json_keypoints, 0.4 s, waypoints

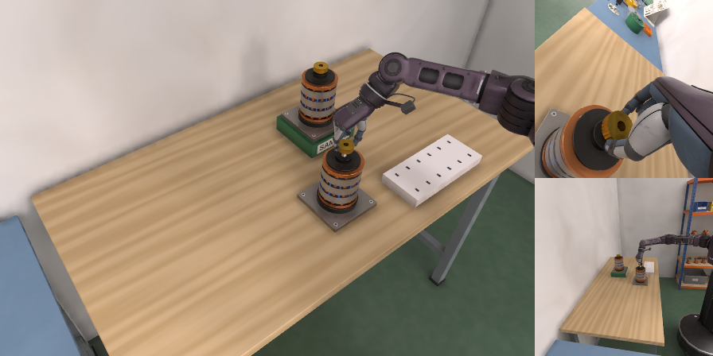R 577 -391 203, 3 2 -100, 70 71 4, 21, tips 12 16 104, 12 62 105, 5 38 53, -8 36 47, -18 35 43. Base. Camera 444 391 891, 27 -64 -72, -92 -39 0
{"arm": {"points": [573.6, -393.1, 322.5, 562.5, -405.3, 201.8, 591.7, -375.8, 203.3], "thumb": [11.6, 15.6, 104.3], "index": [12.3, 61.5, 105.3], "middle": [5.2, 37.8, 52.8], "ring": [-8.3, 35.7, 46.7], "little": [-18.4, 35.0, 42.8]}, "base": [0.0, 0.0, 0.000]}

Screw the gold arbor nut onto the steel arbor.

{"arm": {"points": [573.0, -393.2, 316.8, 567.4, -399.8, 196.4, 585.7, -381.3, 197.4], "thumb": [13.6, 32.6, 101.3], "index": [14.7, 45.4, 101.6], "middle": [5.2, 37.9, 52.7], "ring": [-8.4, 35.8, 46.4], "little": [-18.1, 35.0, 42.8]}, "base": [0.1, 0.0, 0.000]}
